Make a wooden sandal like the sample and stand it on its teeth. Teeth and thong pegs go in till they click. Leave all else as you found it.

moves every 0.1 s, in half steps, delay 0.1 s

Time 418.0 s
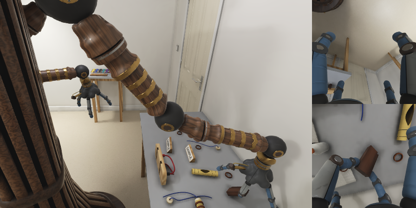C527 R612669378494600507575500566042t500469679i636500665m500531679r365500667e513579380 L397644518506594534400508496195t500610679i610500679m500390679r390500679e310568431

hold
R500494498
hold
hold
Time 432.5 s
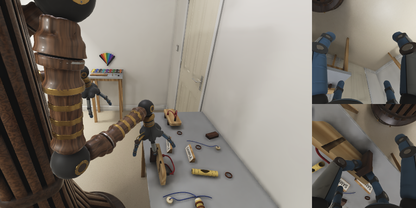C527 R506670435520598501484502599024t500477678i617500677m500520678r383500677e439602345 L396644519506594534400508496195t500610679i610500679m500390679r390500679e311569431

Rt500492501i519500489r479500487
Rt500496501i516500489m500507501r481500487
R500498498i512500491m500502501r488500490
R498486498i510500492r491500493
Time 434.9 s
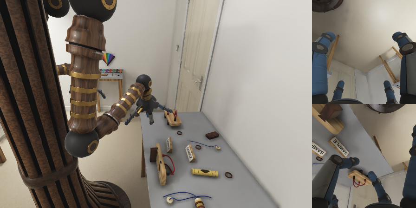C527 R494641484513595528466477591042t500469679i645500658m500531679r356500660e441600374 L374644547500594534403508479195t500610679i610500679m500390679r390500679e305569446

B531552549
B530549546
B527544541
B523537535
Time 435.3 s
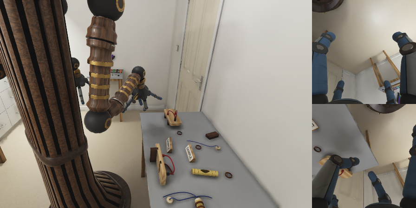C527 R480641523509595529453478586042t500469679i645500658m500531679r356500660e443600406 L352644568496594534407508465195t500610679i610500679m500390679r390500679e298569457

B518529528
B512519518
B505508508
hold
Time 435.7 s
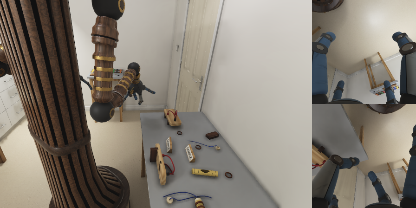C527 R472641538507595530448478583042t500469679i645500658m500531679r356500660e442600419 L341644576494594533409508460195t500610679i610500679m500390679r390500679e294568462

hold
hold
hold
hold
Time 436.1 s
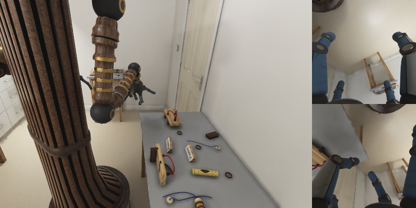C527 R473641537507595530448477583042t500469679i645500658m500531679r356500660e442600419 L342643574493594534409508460195t500610679i610500679m500390679r390500679e295569461

hold
hold
hold
hold
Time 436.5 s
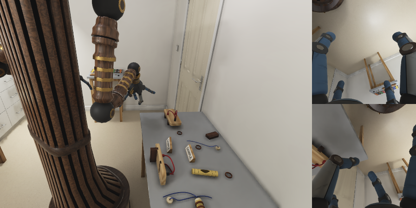C527 R472641538507595530448477583042t500469679i645500658m500531679r356500660e442600419 L342644575493594534409508460195t500610679i610500679m500390679r390500679e295569462

R502502498 L502502498
R500514500e500514500 L500514500e500514500
R500528500e500530500 L500526500e500530500
R500532498e500536500 L500530500e500534500
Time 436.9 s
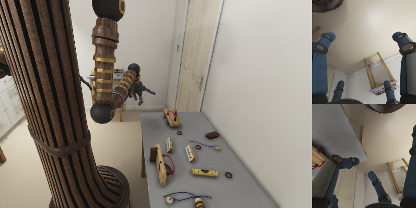C527 R472645537507595530448477583042t500469679i645500658m500531679r356500660e442603419 L342647575493594534409508460195t500610679i610500679m500390679r390500679e295572462

R502522498e500526500 L500524498e500526500
R502510500
L502500498
R500500498
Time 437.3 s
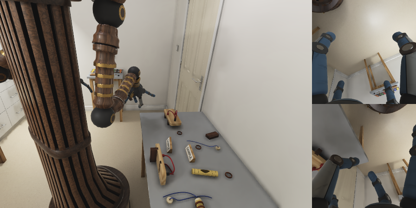C527 R473647538507595530448477583042t500469679i645500658m500531679r356500660e442606419 L342650575493594534409508460195t500610679i610500679m500390679r390500679e295575462

hold
hold
R518500494500498498500t500497500m500503500
R539498486498496496500t500492500m500509500
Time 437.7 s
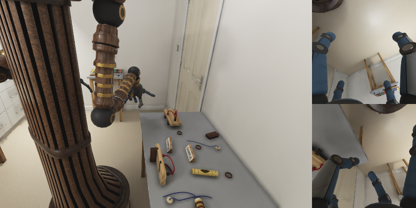C527 R474648537507595530448478582043t500468679i645500658m500531679r356500660e442606419 L342650575493594534409508460195t500610679i610500679m500390679r390500679e295575462

R568498476495494492500t500487500m500514500
R592496470493492491500t500485500m500516500
R605496464493490489500
R611496464491490487500
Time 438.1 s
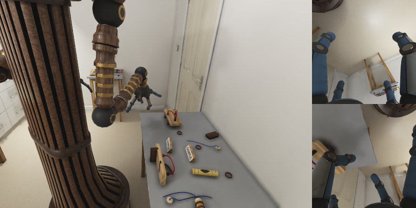C527 R493647531512596527441485579076t500452679i645500658m500547679r356500660e444607420 L342650575493594534409508460195t500610679i610500679m500390679r390500679e295575462

R611496464491490487500
R611496464491490487500
R611496462491490487500
R611494462491490487500
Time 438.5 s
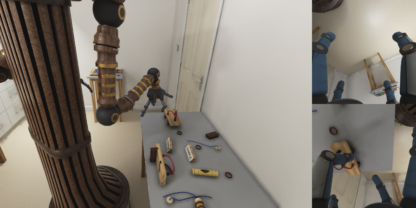C527 R518646523518596522433496575080t500450679i645500658m500550679r356500660e447608427 L342650575493594534409508460195t500610679i610500679m500390679r390500679e295575462

R611496462491490489500
R611500464491490489500
R611502464491490489500
R609504464493490491500
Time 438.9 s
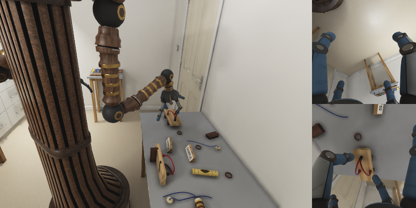C527 R543646514524596517427506568080t500450679i645500658m500550679r356500660e452609436 L342650575493594534409508460195t500610679i610500679m500390679r390500679e295575462

R611506464493490491500
R611508464493488491500
R611508462493488491500
R611506462493490491500
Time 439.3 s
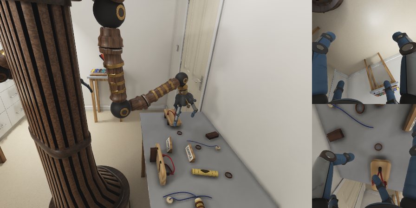C527 R568648506527595515421513560080t500450679i645500658m500550679r356500660e461609449 L342650575493594534409508460195t500610679i610500679m500390679r390500679e295575462

R611506464493490491500
R609508464491490493500
R605512466491490495500
R596520473492492501500
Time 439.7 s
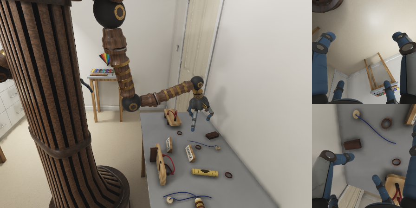C527 R592651499529595512417518552080t500450679i645500658m500550679r356500660e474605463 L342650575493594534409508460195t500610679i610500679m500390679r390500679e295575462

R579540487489496511500
R560556501488498521500
R545560508488500525500
R535556511488500525500
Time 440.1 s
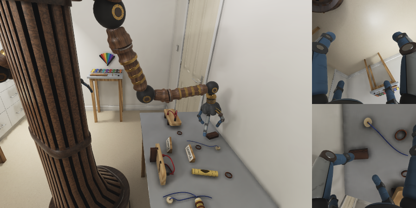C527 R606663497513599506413509549080t500450679i645500658m500550679r356500660e495595475 L342650575493594534409508460195t500610679i610500679m500390679r390500679e295575462

R527546510490500521500
R519532506493502515500
R510518503497502508500
R502506502498500502500
